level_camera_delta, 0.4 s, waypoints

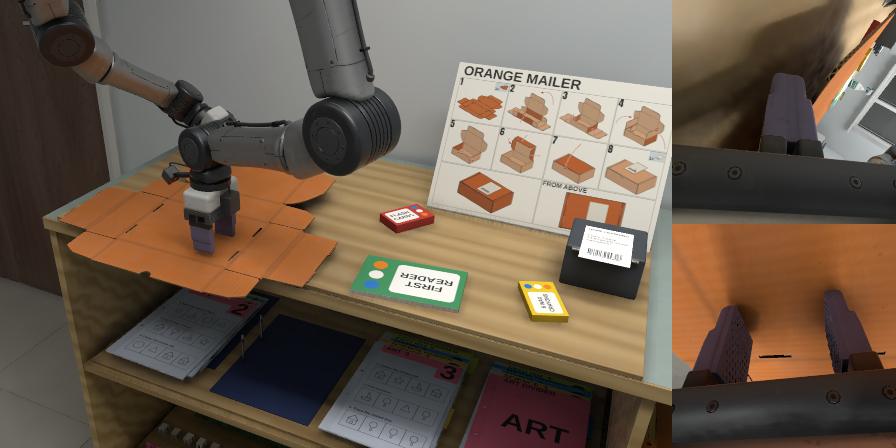R -205 572 1026, 0 100 0, 41 0 91, 57. L -214 563 1406, 74 58 -33, 52 -82 -24, 0. Base. Camera 1404, 1 47 88, 100 -2 0

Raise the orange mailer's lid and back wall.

R501512500500500500504 L499450493501500504501 B500500500
